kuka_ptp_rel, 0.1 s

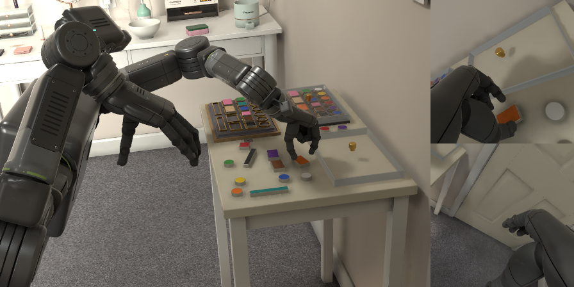R joints 164 75 -78 119 -72 112 -133, 368 -329 263, 0 0 -100, 100 0 0, 96, tips 15 -12 123, 21 106 124, 4 106 125, -13 107 122, -28 104 102. L joints 124 21 -95 87 63 -88 88, 670 76 36, 2 1 -100, -93 -37 -2, 19, tips 15 -23 125, 15 -71 126, 6 -43 74, -10 -40 66, -22 -39 59. Torso joints 72. Base. Camera 478 -1168 684, -1 90 -44, 100 -2 -8

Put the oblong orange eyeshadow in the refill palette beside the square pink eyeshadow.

L: PTP_REL {A1 -0.27, A2 -0.07, A3 -0.17, A4 0.04, A5 -0.23, A6 0.01, A7 0.40}
